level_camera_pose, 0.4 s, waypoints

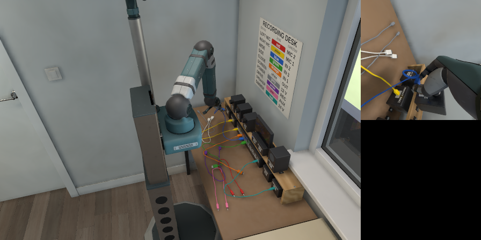R 185 1066 1501, 54 83 15, -13 -9 99, 6, tips 15 32 124, 15 61 125, 7 45 63. Base. Camera 1219, -5 60 80, 100 9 0
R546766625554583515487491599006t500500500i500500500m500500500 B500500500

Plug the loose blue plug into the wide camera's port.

R552768629568570522473497596000t502516494i503483494
